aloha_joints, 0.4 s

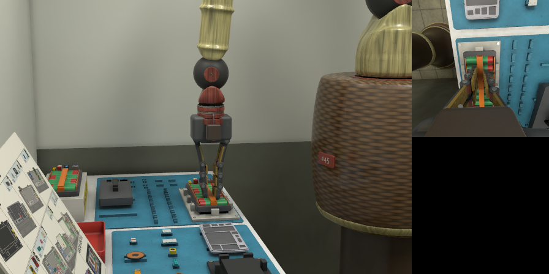R joints 22 30 41 104 1 5 -97, 423 -154 878, 0 0 -100, 97 -26 0, 13. Torso joints 407. Base. Camera 1009 1130 1270, -40 -90 -18, -91 41 0
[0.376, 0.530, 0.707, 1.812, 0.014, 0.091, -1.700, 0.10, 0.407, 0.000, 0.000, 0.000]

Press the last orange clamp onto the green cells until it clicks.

[0.379, 0.520, 0.706, 1.819, 0.052, 0.091, -1.740, 0.06, 0.407, 0.000, 0.000, 0.000]
